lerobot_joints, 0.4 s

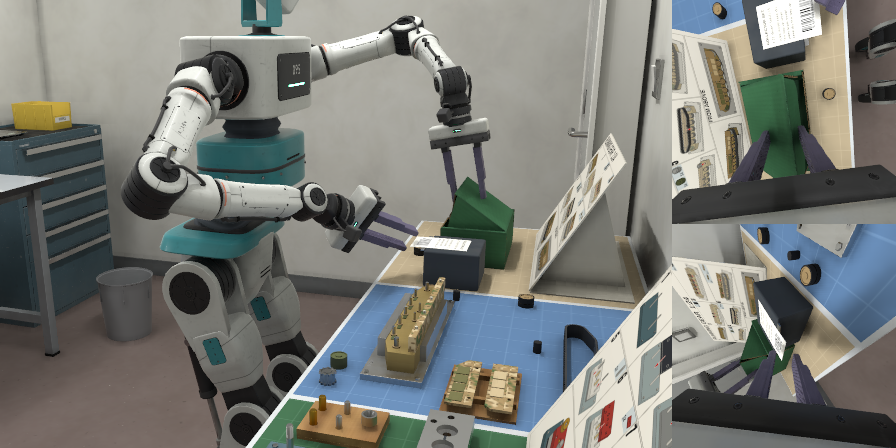R joints 13 64 -53 128 -161 16 146, 417 -96 84, 59 69 -41, -58 0 -82, 30. L joints 109 25 -118 96 95 -65 -24, 522 113 136, 20 -1 -98, -98 3 -20, 52. Torso joints 377. Base. Camera 676 -1444 483, -28 92 -26, 96 29 0
{"right_j1.pos": 13.2, "right_j2.pos": 64.3, "right_j3.pos": -53.0, "right_j4.pos": 128.1, "right_j5.pos": -161.2, "right_j6.pos": 15.6, "right_j7.pos": 146.0, "right_grip.pos": 23, "left_j1.pos": 109.3, "left_j2.pos": 25.3, "left_j3.pos": -118.1, "left_j4.pos": 95.5, "left_j5.pos": 95.5, "left_j6.pos": -64.6, "left_j7.pos": -24.3, "left_grip.pos": 41, "t1.pos": 376.9, "forward.pos": 0.0, "left.pos": 0.0, "turn_left.pos": 0.0}

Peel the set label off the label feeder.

{"right_j1.pos": 13.2, "right_j2.pos": 64.3, "right_j3.pos": -53.1, "right_j4.pos": 128.0, "right_j5.pos": -161.2, "right_j6.pos": 15.5, "right_j7.pos": 146.0, "right_grip.pos": 23, "left_j1.pos": 110.6, "left_j2.pos": 25.3, "left_j3.pos": -119.5, "left_j4.pos": 97.2, "left_j5.pos": 93.4, "left_j6.pos": -62.5, "left_j7.pos": -22.1, "left_grip.pos": 40, "t1.pos": 377.0, "forward.pos": 0.0, "left.pos": 0.1, "turn_left.pos": 0.0}
